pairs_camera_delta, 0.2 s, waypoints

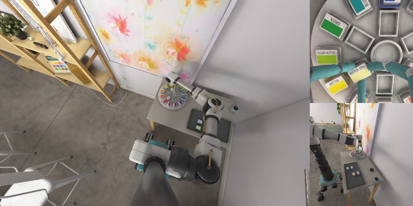R 168 -131 1223, 1 36 93, -80 56 -21, 26, tips 0 -20 199, 16 9 199, -17 10 199. Base. Camera 1128, 0 -36 -93

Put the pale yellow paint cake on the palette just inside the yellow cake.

position x=+0 y=+0 z=+0 grip=+1 thumb thumb_x=+0 thumb_y=-1 thumb_z=+0 index index_x=+1 index_y=+1 index_z=+0 middle middle_x=-1 middle_y=+1 middle_z=+0 | base forward=+0 left=+0 turn_left=+0.0
